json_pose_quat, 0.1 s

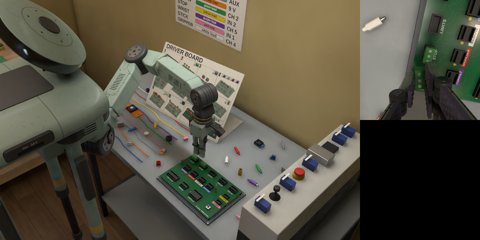R 525 -227 86, 0 0 -100, -98 -21 0, 12. Base. Camera -153 -871 995, 51 58 -63, 74 -67 0
{"arm": {"position": [0.525, -0.227, 0.086], "rotation": [0.000, -0.777, 0.629, 0.003], "gripper": 0.012}, "base": [0.000, 0.000, 0.000]}

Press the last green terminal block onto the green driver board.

{"arm": {"position": [0.519, -0.281, 0.083], "rotation": [0.000, -0.722, 0.692, -0.002], "gripper": 0.000}}
